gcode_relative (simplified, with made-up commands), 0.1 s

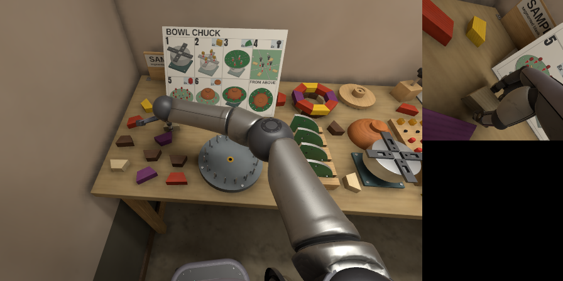R 619 90 870, 0 0 -100, 100 0 0, 20, tips 13 16 105, 12 60 106, 5 37 62, -8 34 55. Base. Head -6 54. Camera 124 -8 1439, 58 -6 -81, -10 -100 0

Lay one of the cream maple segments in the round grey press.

G91 G1 X0.0 Y0.7 Z0.9 A0.0 B0.0 C0.0 S3.3
M100 (thumb) 0.0 -3.4 -1.0
M100 (index) 0.0 1.9 -0.9
